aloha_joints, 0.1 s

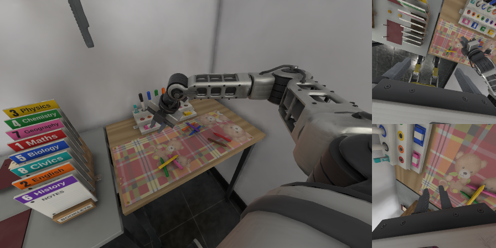R joints 81 56 -87 107 -104 60 -68, 505 -191 102, 38 28 -88, -76 -45 -47, 25. L joints 131 1 -96 55 -53 109 -122, 433 -11 420, 0 0 -100, 0 -100 0, 110. Torso joints 338. Base. Head -36 40. Camera 109 -49 460, 62 -45 -64, -58 -81 0
[2.287, 0.019, -1.679, 0.957, -0.916, 1.898, -2.132, 1.00, 1.414, 0.985, -1.520, 1.873, -1.816, 1.047, -1.186, 0.22, 0.338, 0.000, 0.000, 0.000, -0.621, 0.698]

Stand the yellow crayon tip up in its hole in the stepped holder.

[2.288, 0.017, -1.679, 0.952, -0.916, 1.901, -2.134, 1.00, 1.393, 1.055, -1.524, 1.877, -1.543, 1.031, -1.171, 0.22, 0.337, 0.000, 0.000, 0.000, -0.622, 0.696]
